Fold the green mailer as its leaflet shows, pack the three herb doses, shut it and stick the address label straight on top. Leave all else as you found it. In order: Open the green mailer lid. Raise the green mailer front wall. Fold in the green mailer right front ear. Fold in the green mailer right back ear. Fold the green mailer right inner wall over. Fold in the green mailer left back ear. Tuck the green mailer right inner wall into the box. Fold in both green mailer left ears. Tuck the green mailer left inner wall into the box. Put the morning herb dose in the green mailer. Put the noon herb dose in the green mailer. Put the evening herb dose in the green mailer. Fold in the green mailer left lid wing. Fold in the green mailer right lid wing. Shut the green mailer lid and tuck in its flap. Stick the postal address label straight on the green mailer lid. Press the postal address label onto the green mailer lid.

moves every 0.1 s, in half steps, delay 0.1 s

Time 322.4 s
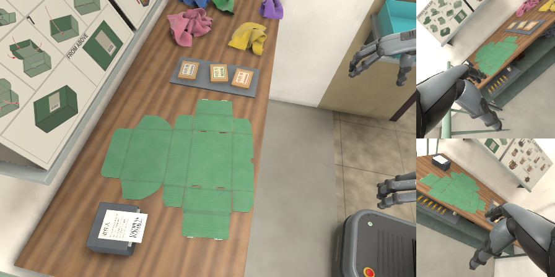C556 R612620383501600500406501535096t517487622i529606623m506607625r482607621e699608431 L607630301501600500594499465096t517513622i529394623m506393625r482393621e667652254

B517500489
B526500483
B534499479
R496504505 L496502505 B541499474
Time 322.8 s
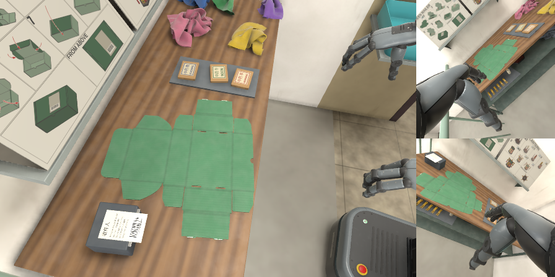C556 R607620390501600500408500539096t517487622i529606623m506607625r482607621e696607434 L599630308500600500592500462096t517513622i529394623m506393625r482393621e659652258

B547499471
B553498468
R499500502 B559498464
B563498462
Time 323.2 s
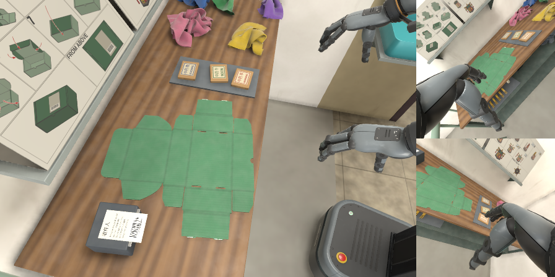C556 R594620414501600500413500549096t517487622i529606623m506607625r482607621e686608448 L576630333500600500588500452096t517513622i529394623m506393625r482393621e628652278

B566498461
B567497458
B568497458
B569497459
